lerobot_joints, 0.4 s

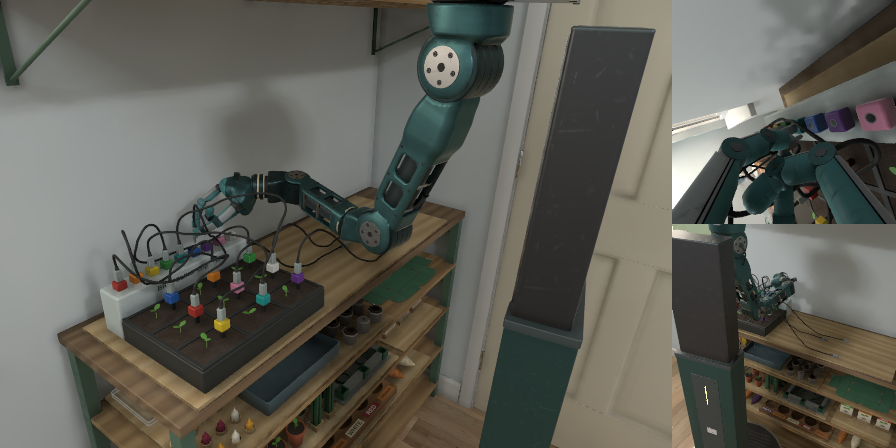R joints 17 15 86 82 -50 132, 614 48 1027, 49 68 -55, -73 -3 -69, 14, tips 0 -1 150, -19 -11 99, -20 11 153. Torso joints 774. Base. Camera -101 779 1476, 41 -82 -41, -89 -46 3
{"j1.pos": 16.7, "j2.pos": 15.1, "j3.pos": 85.9, "j4.pos": 82.4, "j5.pos": -49.9, "j6.pos": 132.0, "grip.pos": 9, "thumb_x.pos": 0.0, "thumb_y.pos": -1.4, "thumb_z.pos": 149.7, "index_x.pos": -18.5, "index_y.pos": -10.7, "index_z.pos": 99.1, "middle_x.pos": -19.8, "middle_y.pos": 11.4, "middle_z.pos": 152.8, "t1.pos": 774.2, "forward.pos": 0.0, "left.pos": 0.0, "turn_left.pos": 0.0}

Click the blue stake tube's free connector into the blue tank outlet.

{"j1.pos": 16.6, "j2.pos": 16.4, "j3.pos": 83.1, "j4.pos": 83.6, "j5.pos": -49.6, "j6.pos": 130.0, "grip.pos": 9, "thumb_x.pos": 0.0, "thumb_y.pos": 13.6, "thumb_z.pos": 139.0, "index_x.pos": -18.6, "index_y.pos": -10.3, "index_z.pos": 99.0, "middle_x.pos": 8.9, "middle_y.pos": -3.4, "middle_z.pos": 136.0, "t1.pos": 774.2, "forward.pos": 0.0, "left.pos": 0.0, "turn_left.pos": 0.0}
